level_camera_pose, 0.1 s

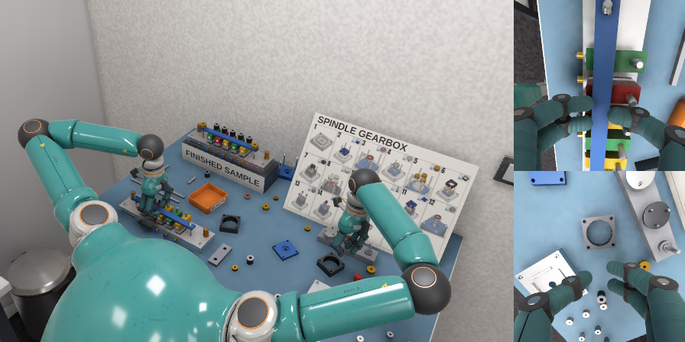R 300 898 821, 0 100 0, 84 0 54, 16, tips 0 -17 146, 12 16 147, -12 17 147. L -236 952 991, 2 100 -1, 51 0 86, 13, tips 0 17 130, 12 -14 130, -12 -14 130. Base. Camera 1014, 4 62 79, 100 -7 0
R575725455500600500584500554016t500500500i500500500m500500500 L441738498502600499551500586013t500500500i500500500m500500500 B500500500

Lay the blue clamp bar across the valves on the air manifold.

L441738498502600499551500586017t500503500i500497500m500497500
